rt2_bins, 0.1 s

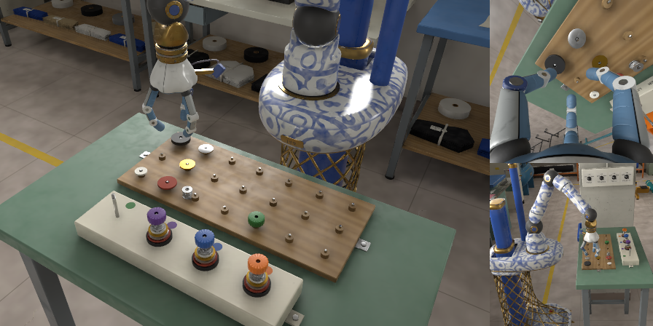R 430 -144 970, 1 0 -100, 98 20 1, 53, tips 0 -34 146, 30 17 147, -29 17 146. Base. Camera 1065 374 1498, -69 -38 -62, -50 87 2

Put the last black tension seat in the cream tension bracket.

0 122 124 123 127 128 153 161 128 128 128 128 128 128 128 128 128 128 128 128
